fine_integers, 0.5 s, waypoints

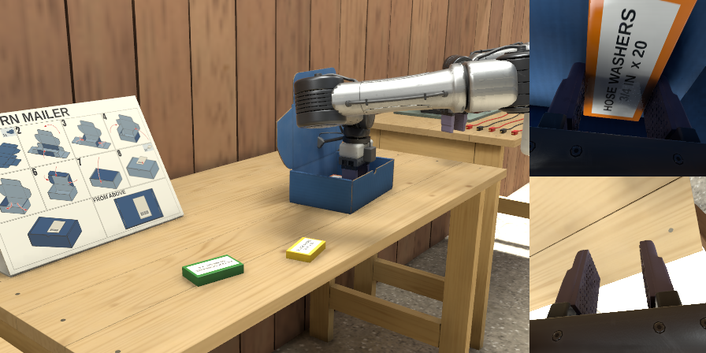R 522 -198 124, 0 0 -100, -4 -100 0, 40. L 493 214 33, 0 -1 -100, 38 -93 0, 54. Camera -602 1242 451, 80 -54 -26, -56 -83 0
52234,-19780,12411,-31405,553,-42,4011,49276,21387,3269,30794,6011,-91,5399

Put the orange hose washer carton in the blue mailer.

52250,-19764,12404,-31401,558,-42,4011,49358,21502,1898,30810,6014,18,6899
